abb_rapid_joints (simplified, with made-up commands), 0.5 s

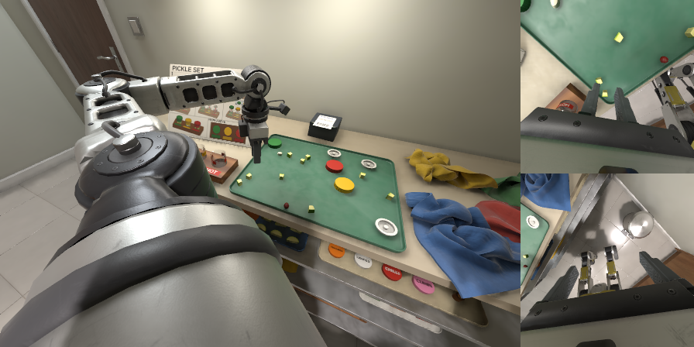R joints 133 40 -102 104 -55 98 -117, 372 -156 316, 0 0 -100, 0 -100 0, 110. L joints 96 106 -94 116 -91 93 -6, 275 481 109, 0 0 -100, -29 -96 0, 27. Torso joints 379. Base. Head 63 42. Camera 79 74 439, 34 66 -67, 89 -46 0
T_ROB_R: MoveAbsJ [133.1,40.4,-102.5,104.2,-54.7,98.0,-117.3], v10, fine, tool0;
T_ROB_R: g_MoveTo 110.0;
T_ROB_L: MoveAbsJ [96.0,105.6,-93.6,116.3,-90.5,92.9,-6.1], v10, fine, tool0;
T_ROB_L: g_MoveTo 27.4;
Set_torso [378.8];
Set_base [0.0,0.0,0.0];
Set_head [62.5,41.7];

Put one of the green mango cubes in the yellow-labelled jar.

T_ROB_L: MoveAbsJ [89.9,84.4,-95.4,122.5,-92.9,85.3,18.4], v300, fine, tool0;
Set_base [-0.2,0.0,0.0];
Set_head [62.4,41.7];
